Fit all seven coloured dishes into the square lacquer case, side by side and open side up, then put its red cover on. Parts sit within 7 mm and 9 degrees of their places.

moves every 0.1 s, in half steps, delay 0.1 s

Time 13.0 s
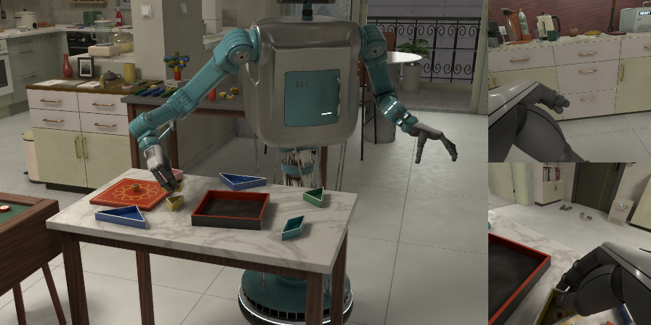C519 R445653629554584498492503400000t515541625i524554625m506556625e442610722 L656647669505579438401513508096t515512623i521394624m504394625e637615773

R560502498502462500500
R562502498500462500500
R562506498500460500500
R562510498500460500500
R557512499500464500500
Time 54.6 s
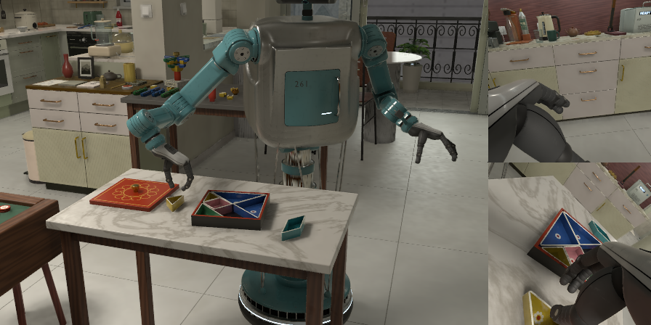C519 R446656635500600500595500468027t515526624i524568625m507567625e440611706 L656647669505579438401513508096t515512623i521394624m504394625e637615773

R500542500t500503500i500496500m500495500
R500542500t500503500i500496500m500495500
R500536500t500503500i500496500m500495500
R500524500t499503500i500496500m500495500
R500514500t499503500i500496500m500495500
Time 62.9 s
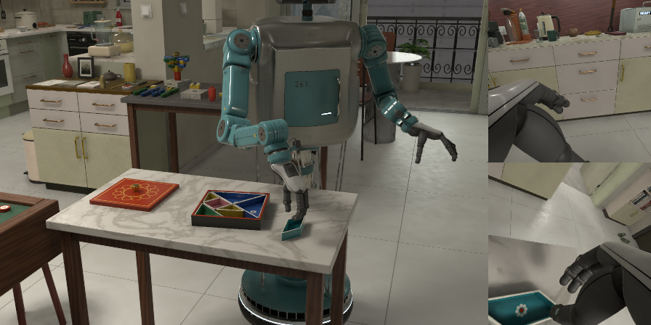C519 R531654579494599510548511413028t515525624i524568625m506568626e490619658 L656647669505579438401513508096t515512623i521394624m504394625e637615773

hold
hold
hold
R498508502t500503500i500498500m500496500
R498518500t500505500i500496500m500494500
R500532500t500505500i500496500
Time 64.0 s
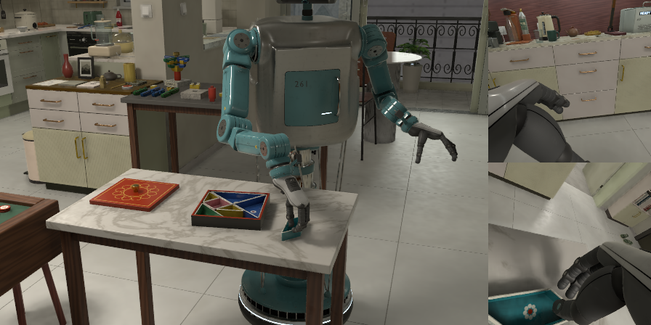C519 R532665579494599509549511414012t516533624i524560625m506558625e490619658 L656647669505579438401513508096t515512623i521394624m504394625e637615773

R500506500500500498500t499504500i500495500m500495500
R500502500t500504500i500495500m500495500
Rt500504500i499495500
Ri499495500m500499500
Rt500504498i499499499m500498498
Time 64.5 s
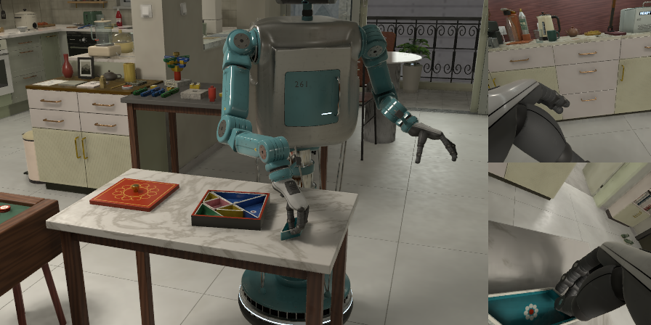C519 R532666578495599509550511414001t515537625i524553626m506552626e490619658 L656647669505579438401513508096t515512623i521394624m504394625e637615773

Rt501509496i499497498m500496497
R500492500t502513495i499496497m499494497
R500480500
R500462500t501511496
R500450500
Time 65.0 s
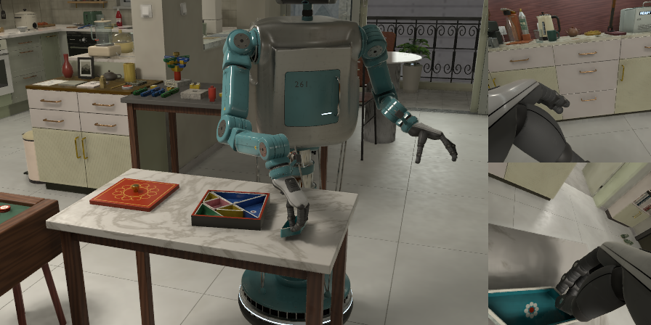C519 R532663579495599509550511414000t515539624i524553625m506552625e490619658 L656647669505579438401513508096t515512623i521394624m504394625e638615773

R496446501500504500500
R487452505500510500500
R476464509500520500500
R469478514502526500500
R462490517502532500500
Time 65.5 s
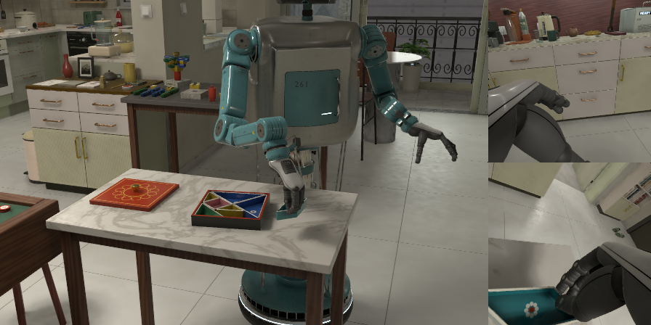C519 R528652580496599510540510409000t515539624i524553625m506552625e487619658 L656647669505579438401513508096t515512623i521394624m504394625e638615773

R458496518500536500500
R457500520500536502500
R457502520500536502500
R455502520502536500500
R455500520502536500500
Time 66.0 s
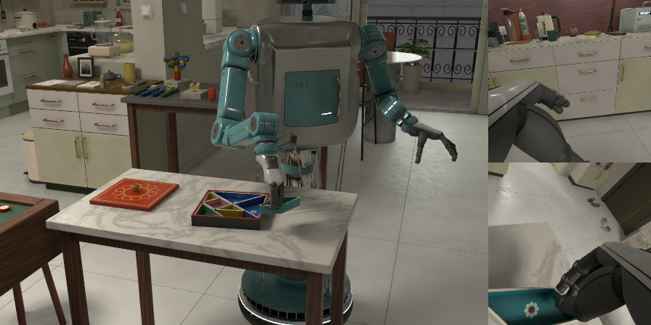C519 R517651585499599510509510401000t515539624i524553625m506552625e484623665 L656647669505579438401513508096t515512623i521394624m504394625e638615773

R455498520500538500500
R457500520500538500500
R457500520500536500500
R457500520500536500500
R457500520502536502500
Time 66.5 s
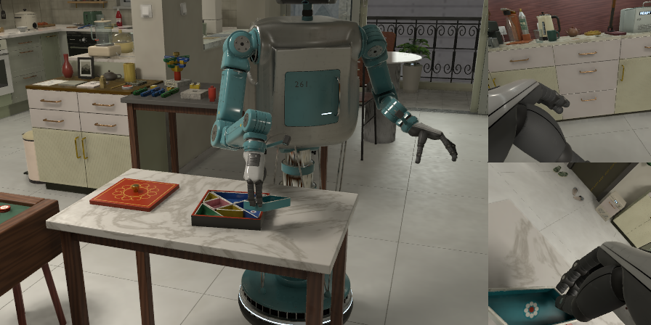C519 R505651590503599510475511404000t515539624i524553625m506552625e483626671 L656647669505579438401513508096t515512623i521394624m504394625e638615773

R458500518502536502500
R457500520500536500500
R455502520500536500500
R457504520502536500500t500511496e490502510
R457506520502536500500e490500510
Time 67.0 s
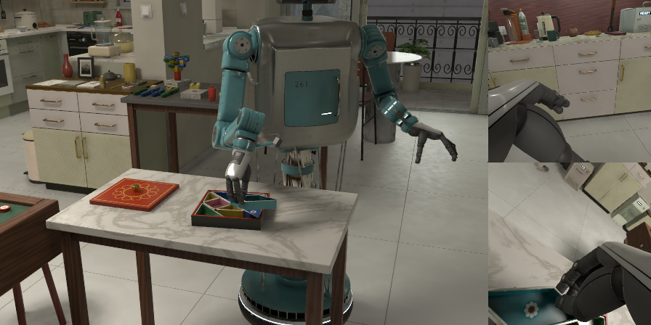C519 R494651595506599509445511417000t515539624i524553625m506552625e483628676 L656647669505579438401513508096t515512623i521394624m504394625e638615773

R457510520500536500500e495504513
R460514518500534500500
R464512515500530502500
R473510513500524502500
R482508511500516500500
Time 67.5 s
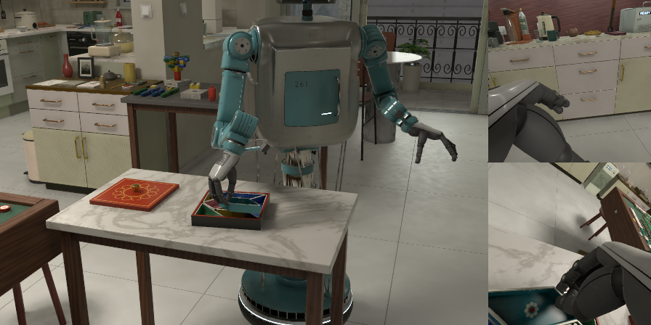C519 R483654600509599506422511438000t515539623i524553625m506552625e482629679 L656647669505579438401513508096t515512623i521394624m504394625e637615773

R489504506502510500500
hold
hold
R500500500
hold
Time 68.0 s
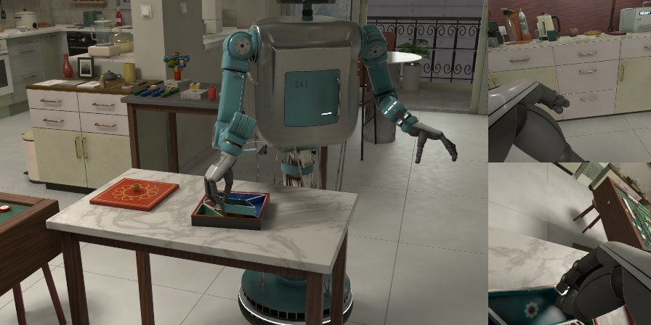C519 R481655601509599507419511443000t515539623i524553625m506552625e483629680 L656647669505579438401513508096t515512623i521394624m504394625e637615773

hold
R500500498496494497500
R500502498495488497500
R500506500496488497500
R500510498498492498500
R500512498498496498500
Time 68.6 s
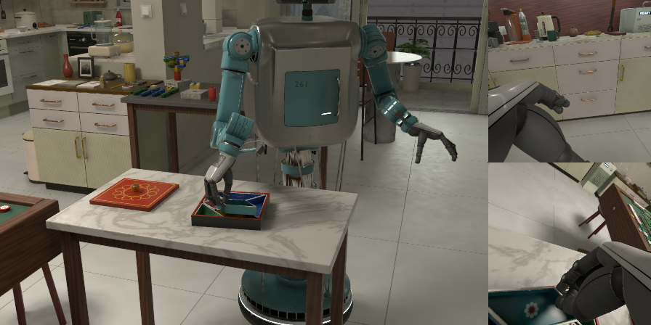C519 R481656601510599505423511437000t515539623i524553625m506552625e481630682 L656647669505579438401513508096t515512623i521394624m504394625e637615773

R500514500
R500514502
R500514500t499511496
R500512500
R500510500
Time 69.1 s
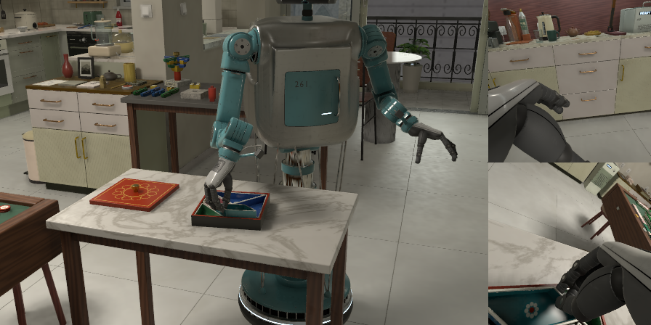C519 R481660601511599504424511436000t515539623i524553625m506552625e481630683 L656647669505579438401513508096t515512623i521394624m504394625e637615773

R500508500
R500508500
hold
R500502500
hold
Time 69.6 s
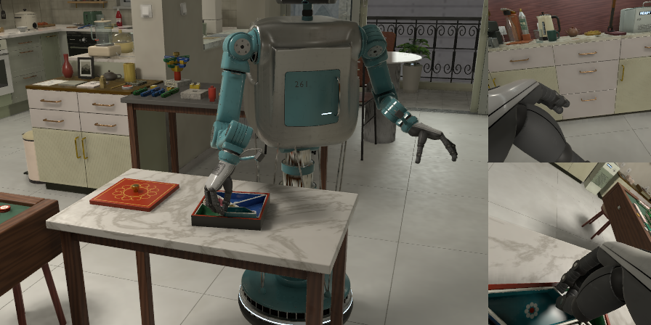C519 R481661601511599504424511436000t514539623i524553625m506552625e481630684 L656647669505579438401513508096t515512623i521394624m504394625e637615773

hold
Rt500508498i499497499m500496498
R500498500t500503499i500499499m500498499
R500496500t500499500i500501500m500501500
R500494500i500501500m500502500
R500490500t500499499i500502500m500502500
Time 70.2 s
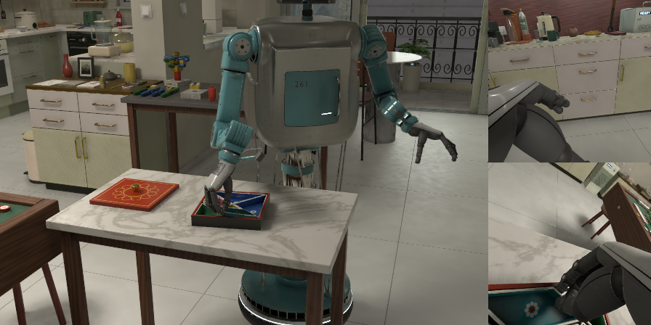C519 R481661601511599504424511436001t515537624i524554624m506552625e481630684 L656647669505579438401513508096t515512623i521394624m504394625e637615773

R500486500t500498499i500503500m500503500
R500474500t500494500i500507500m500509500
R497464504t500488501i500512501m500514500
R485460513496504499500t501484501i500517501m500518500
R471464525492508498500t501485501i500516501m500516501
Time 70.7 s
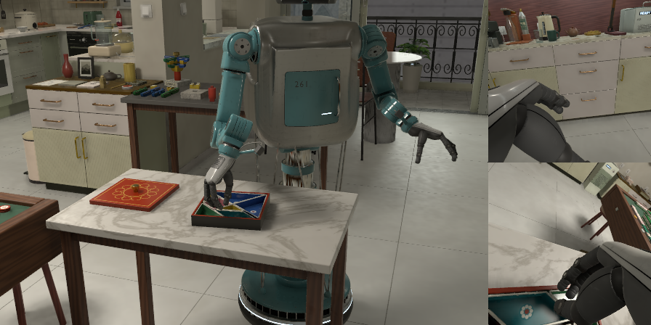C519 R481656601511599504424511436014t514532624i524561625m506561625e481630683 L656647669505579438401513508096t515512623i521394624m504394625e637615773

R451474543486516499500m500510500
R433486558480522498500e472508578
R421494570476524495500
R414498575474526497500e465496611
R413502576474528497500e465484615
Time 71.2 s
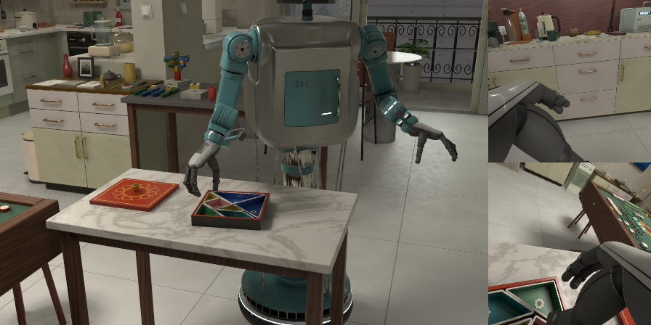C519 R467650612513598488415504447045t515517625i524576626m506576625e475631698 L656647669505579438401513508096t515512623i521394624m504394625e637615773

R414502575474528497500e462472617
R416502575474528497500e469464614
R416502575474528497500e472454611
R415502577474528497500e477446606
R415504577474526497500e478436600
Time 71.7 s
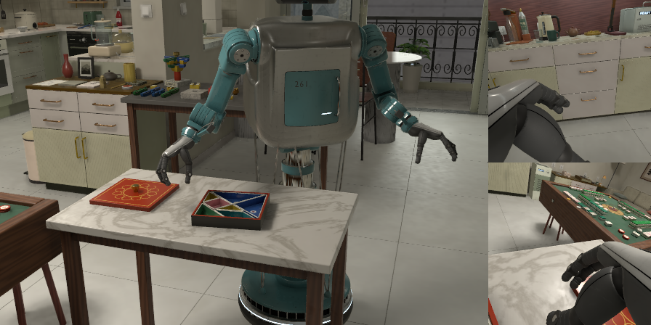C519 R444650631510592462404498471045t515517625i524576626m506576625e466623729 L656647669505579438401513508096t515512623i521394624m504394625e638615773

R416508575474526497500e480432590
R416512575475528495500e497442575
R418514573475528495500e524464556
R423516568476526497500e541484541
R433514560480522498500
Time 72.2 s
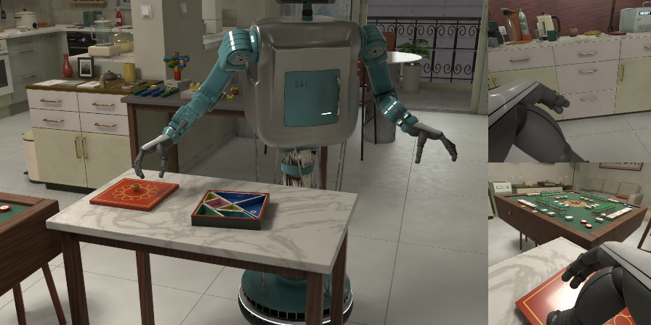C519 R421651650501580440400498496045t515517625i524576626m506576625e464608751 L656647669505579438401513508096t515512623i521394624m504394625e637615773

R445512548484518499500
R463510531488514500500
R478506518494508501500
R490502508498504500500
R497500504
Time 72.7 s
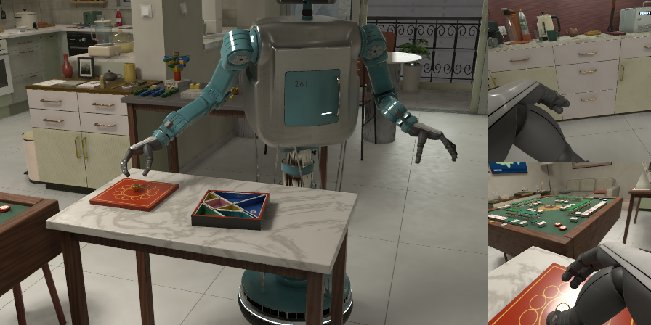C519 R408654661493571430401500510045t515517625i524576626m506576625e471608755 L656647669505579438401513508096t515512623i521394624m504394625e637615773

hold
hold
R501508496t500505500i500496500m500498501
R500518492t500507500i500494500m500496501
R500532490m500495500
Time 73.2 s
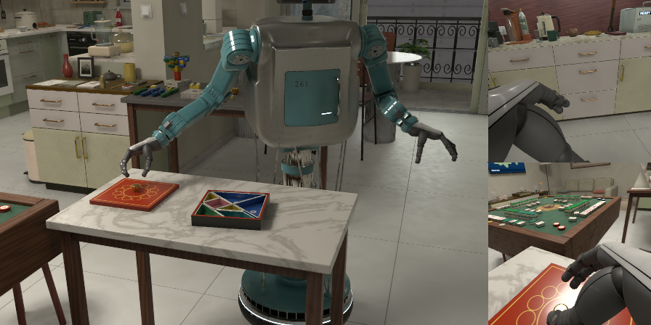C519 R407655661492571430401500511042t515519625i524575626m506576625e471608755 L656647669505579438401513508096t515512623i521394624m504394625e637615773

R500542492t500505500i500494500m500494500
R499540494t500505500i500494500m500494500
R499534496i500494500m500495500
R500524498t500505500i500494500m500494500
R500516500t500505500i500494500m500494500e501504496
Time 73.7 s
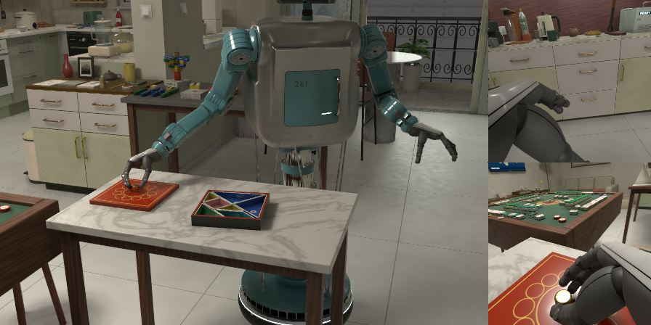C519 R407664659492571430401500511025t516526625i524566626m506567626e474614750 L656647669505579438401513508096t515512623i521394624m504394625e637615773

Rt500505500i500494500m500494500e498500500
R502504500500500500500t499500500i500493500m500494500
R502504500i500498499m500494499
Rt500506499i499496499m500498499
Rt501514497i499495498m500497498
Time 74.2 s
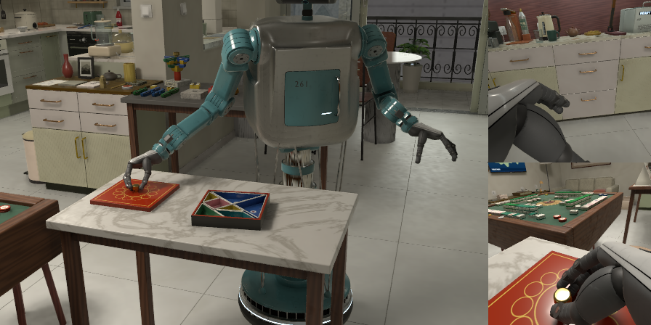C519 R407665659492571430401499511019t515526625i524560626m506561626e474614750 L656647669505579438401513508096t515512623i521394624m504394625e637615773

Rt501520494i498493497m500495497
Rt501520494i498491497m499493497
Rt501518494
R498494502
R500484502
R498462500t502515496i499492497m500494498
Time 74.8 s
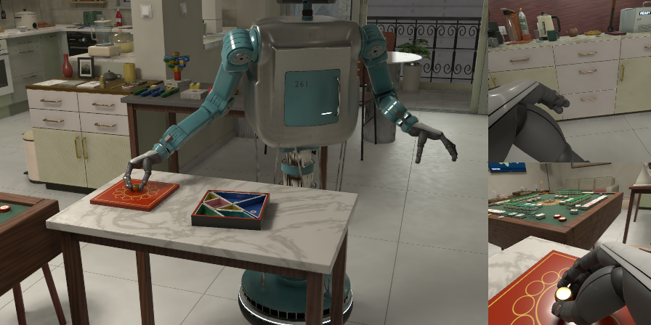C519 R407665659492571430401500511016t515530624i524560626m506562625e474614750 L656647669505579438401513508096t515512623i521394624m504394625e637615773

R502448498t502513497
R511444494e486478518
R527450487500498500500t502515496
R548464475t503517495m500493498
R568478467500496500500t503518494i498492497m500493497
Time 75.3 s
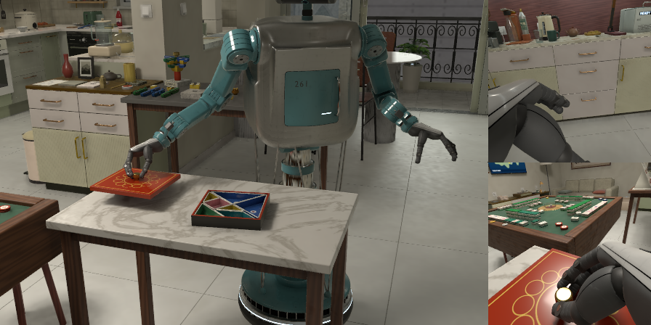C519 R410653658492571430401500511016t515529625i524560625m506562625e472610753 L656647669505579438401513508096t515512623i521394624m504394625e637615773

R584488458498494500500e529520489
R593496455i498491497e510512490
R595500454500496500500e494508489
R595500452500494500500e481510482
R597500452500494500500e475514473
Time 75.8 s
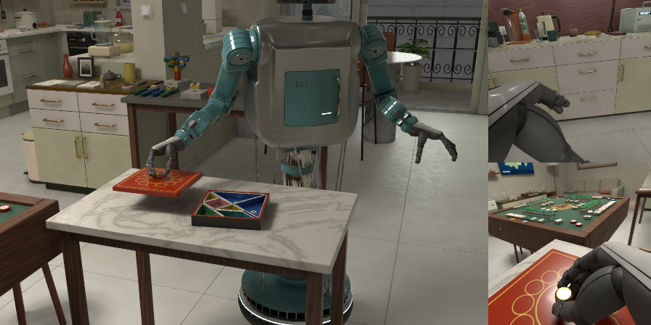C519 R432651648495571430400500507016t515530624i524560626m506562625e476614751 L656647669505579438401513508096t515512623i521394624m504394625e637615773

R597500454500494498500e468516465
R595498454500494498500e464520454
R595500454500494500500e465524442
R595504454500494500500e484532436
R595508454500494500500e503536433
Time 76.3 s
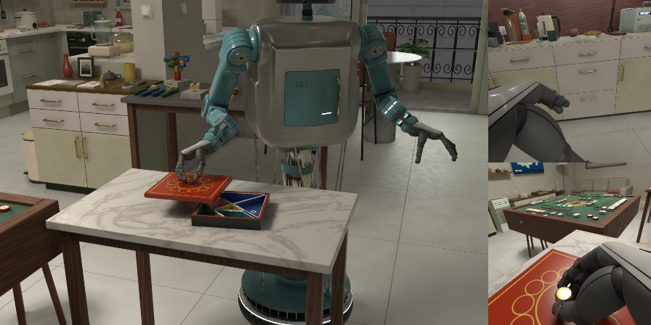C519 R458650635498571429400500503016t515530624i524560626m506562625e469619740 L656647669505579438401513508096t515512623i521394624m504394625e637615773

R593510453500494498500e516536432
R591510455500494498500e518532432
R577512462500494498500e516526438
R561510471e520520453
R543506480500496500500
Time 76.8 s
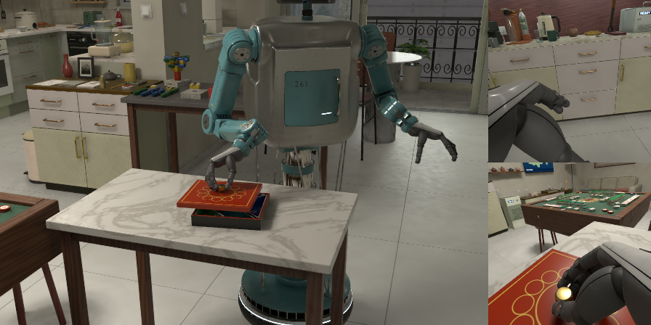C519 R482653624501571429400500498016t515530624i524560626m506562625e473628722 L656647669505579438401513508096t515512623i521394624m504394625e637615773

R527502489
R511502494
R502500498
hold
hold
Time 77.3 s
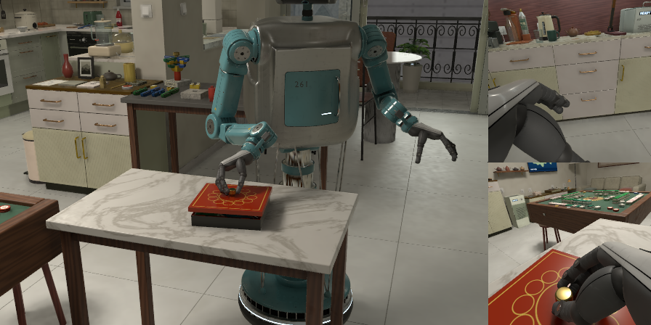C519 R488654621502571429400500496016t515530624i524560626m506562625e476630718 L656647669505579438401513508096t515512623i521394624m504394625e637615773

R500498500
hold
R500500498502500500500
R500502498504500499500
R498504498504500499500
R498506500
R500508500
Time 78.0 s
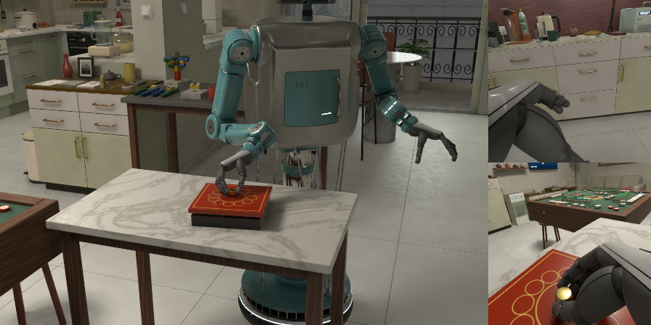C519 R488655620503572431400500496016t515530624i524560626m506562625e476630717 L656647669505579438401513508096t515512623i521394624m504394625e638615773

R500510500
R500512500
R500510500
R500508502
R500506502
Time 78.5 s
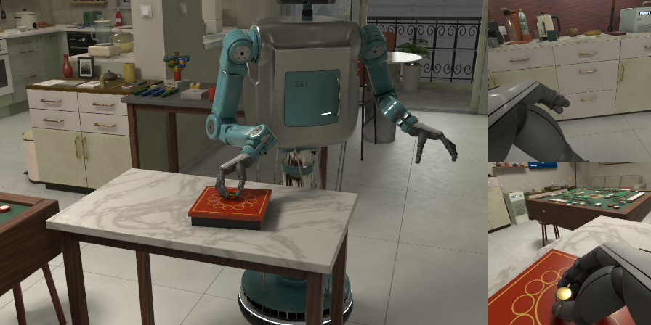C519 R488658620503572431400500496016t515530624i524560626m506562625e477630717 L656647669505579438401513508096t515512623i521394624m504394625e638615773

R500504500
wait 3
R500500500t502509498i499495499m500496499
Rt501500500i500499500m500499500
Rt500499500i500501500m500501500
R500496500t500499500i500502500m500502500
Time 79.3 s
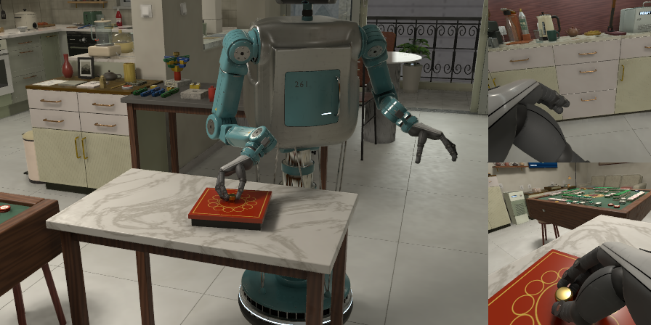C519 R488659620503572431400500496017t515529625i524561626m506562625e477630717 L656647669505579438401513508096t515512623i521394624m504394625e638615773

R500488500t500499500i500503500m500503500
R500478502t500498500i500503500m500503500
R495462503502502500500t500492499i500510499m500508499e497500493
R489444504502504500500t500488500i500514500m500513500e496500489
R473432505500510500500t500487500i500515500m500513500e498500487
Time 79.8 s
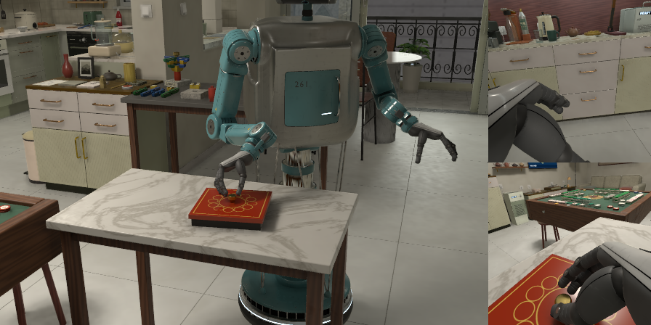C519 R488654620502573431400500497026t515526625i524565626m506567625e477630717 L656647669505579438401513508096t515512623i521394624m504394625e637615773

R455428509500516500500t500492500e499502485
R440434513500522500500m500504500e497502485
R432446515500526500500e495502485
R434462513500526500500
R447476512500520502500
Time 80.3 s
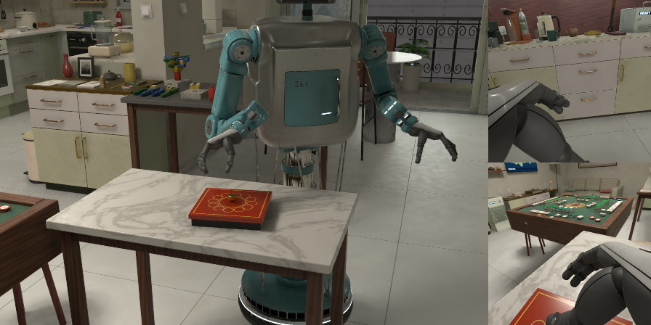C519 R475637623492573432401501512051t515514624i524580626m506580625e476631713 L656647669505579438401513508096t515512623i521394624m504394625e637615773

R464490507500514502500
R479498504500508500500
R491500502500504500500
hold
R500500500
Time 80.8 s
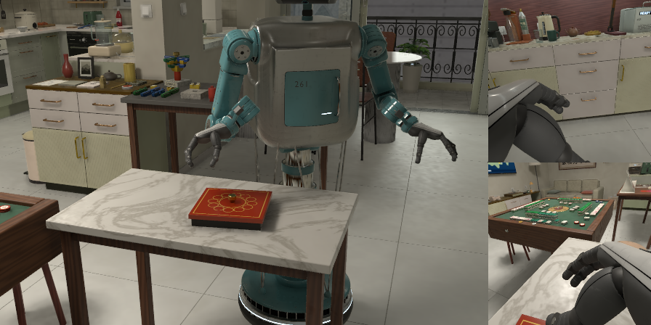C519 R466634625484573433403501524051t515514624i524580626m506580625e475631712 L656647669505579438401513508096t515512623i521394624m504394625e637615773

hold
hold
hold
hold
hold
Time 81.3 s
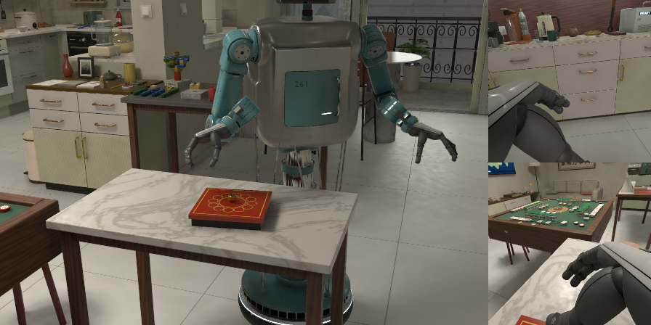C519 R466634625484573433403500524051t515514624i524580626m506580625e475631712 L656647669505579438401513508096t515512623i521394624m504394625e637615773

hold
hold
hold
hold
hold
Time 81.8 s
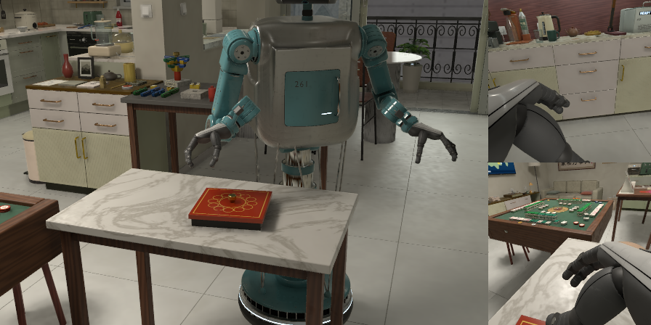C519 R466634625484573433403500524051t515514624i524580626m506580625e475631712 L656647669505579438401513508096t515512623i521394624m504394625e637615773

done
